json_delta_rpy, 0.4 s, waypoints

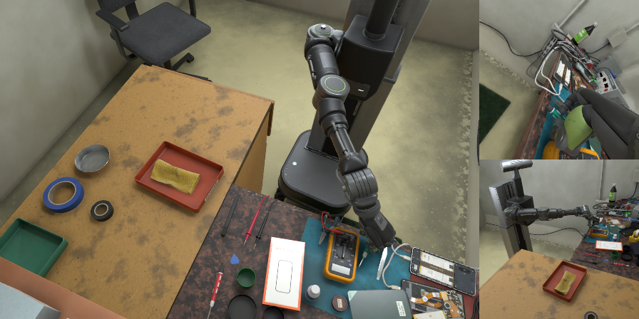R 579 216 24, 15 -6 -99, 20 98 -3, 3, tips 19 37 97, 22 62 96, 7 50 65, -12 47 59, -26 45 53. Camera 1042 48 924, -49 -26 -83, -46 89 0

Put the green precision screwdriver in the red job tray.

{"arm": {"position": {"x": 4.3, "y": -12.1, "z": 46.9}, "rotation": {"roll": 0.0, "pitch": -1.0, "yaw": -0.1}, "grip": 0.00, "thumb": {"thumb_x": -0.4, "thumb_y": 1.9, "thumb_z": -1.1}, "index": {"index_x": 0.1, "index_y": -2.0, "index_z": -0.9}, "middle": {"middle_x": 0.0, "middle_y": 0.1, "middle_z": -0.7}, "ring": {"ring_x": 0.0, "ring_y": 0.0, "ring_z": 0.1}, "little": {"little_x": 0.2, "little_y": -0.5, "little_z": -0.5}}}
